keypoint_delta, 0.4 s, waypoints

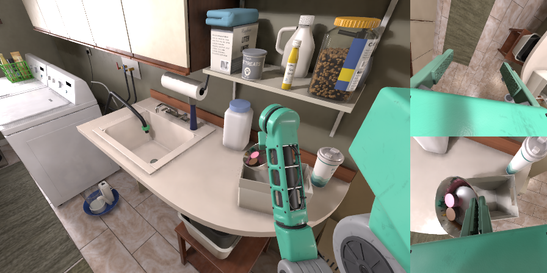R 259 473 569, 28 82 50, 96 -21 -18, 4. L -392 286 31, -2 100 6, 52 -4 85, 104. Base. Head -79 36. Camera 765, 0 58 81, 100 0 0

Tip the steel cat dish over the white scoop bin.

R501496512561481493548471496 B500500500
